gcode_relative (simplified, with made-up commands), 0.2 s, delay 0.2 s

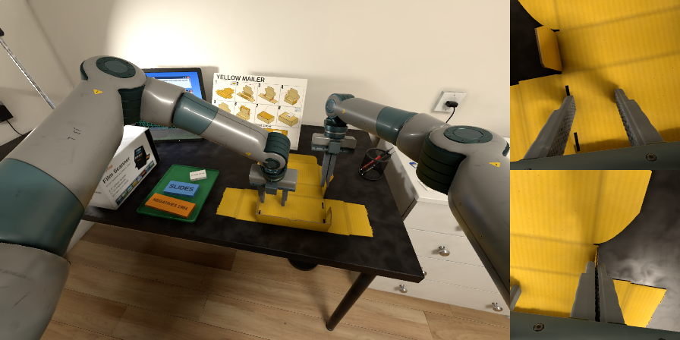R 722 -106 41, -29 -1 -96, 3 -100 0, 2. L 625 61 17, 28 0 -96, -1 -100 0, 58. Base. Head 12 40. Camera 137 18 558, 75 16 -64, 21 -98 0

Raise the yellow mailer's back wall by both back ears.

T1 G91 G1 X-5.1 Y0.3 Z4.4 A0.0 B-6.8 C0.2 S0.0
T2 G91 G1 X0.0 Y0.3 Z0.0 A0.0 B0.0 C0.0 S58.1
